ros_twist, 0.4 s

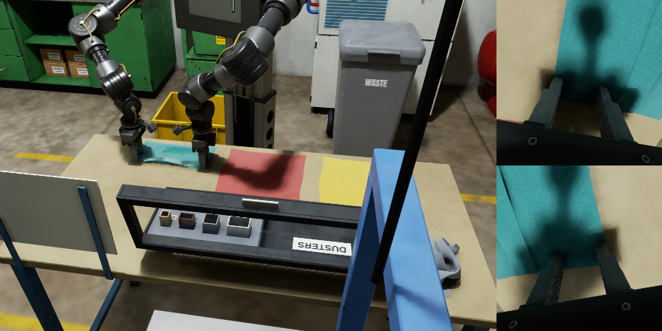R 478 -131 14, 0 0 -100, 94 35 0, 39. L 394 102 14, 0 0 -100, -94 -35 0, 40. Base. Camera 1362 828 884, -70 -40 -60, -49 87 0

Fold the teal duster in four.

right_twist: {linear: {x: -0.008, y: -0.003, z: 0.001}, angular: {x: 0.00, y: -0.01, z: 0.00}}
right_gripper: {position: 0.031}
left_twist: {linear: {x: -0.009, y: -0.004, z: 0.001}, angular: {x: 0.00, y: -0.01, z: 0.00}}
left_gripper: {position: 0.029}
cmd_vel: {linear: {x: 0.000, y: 0.000}, angular: {z: 0.000}}
